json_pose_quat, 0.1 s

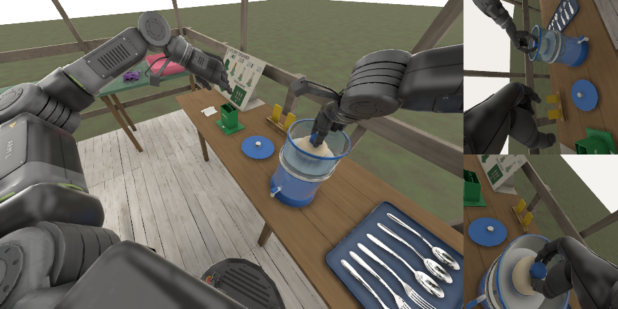R 492 -48 273, 0 1 -100, 100 -1 0, 28, tips 14 24 124, 24 66 125, 6 67 124, -10 43 56, -22 42 51. L 549 288 331, 60 -3 -80, 4 100 0, 45, tips 15 -6 125, 15 -87 126, 6 -44 74, -10 -41 65, -22 -39 60. Base. Head 24 45. Camera 96 34 576, 60 29 -75, 40 -91 -2
{"right": {"position": [0.492, -0.048, 0.273], "rotation": [0.003, -0.710, -0.704, -0.004], "gripper": 0.028, "thumb": [0.014, 0.024, 0.124], "index": [0.024, 0.066, 0.125], "middle": [0.006, 0.067, 0.124], "ring": [-0.010, 0.043, 0.056], "little": [-0.022, 0.042, 0.051]}, "left": {"position": [0.549, 0.288, 0.331], "rotation": [0.319, 0.020, 0.947, -0.008], "gripper": 0.045, "thumb": [0.015, -0.006, 0.125], "index": [0.015, -0.087, 0.126], "middle": [0.006, -0.044, 0.074], "ring": [-0.010, -0.041, 0.065], "little": [-0.022, -0.039, 0.060]}, "base": [0.000, 0.000, 0.000], "head": [0.417, 0.786]}

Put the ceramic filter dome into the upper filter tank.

{"right": {"position": [0.492, -0.047, 0.271], "rotation": [-0.002, -0.863, -0.505, 0.000], "gripper": 0.013, "thumb": [0.017, 0.044, 0.119], "index": [0.023, 0.058, 0.123], "middle": [0.006, 0.057, 0.121]}, "left": {"position": [0.549, 0.289, 0.331], "index": [0.015, -0.088, 0.126]}, "base": [0.000, 0.000, 0.001]}
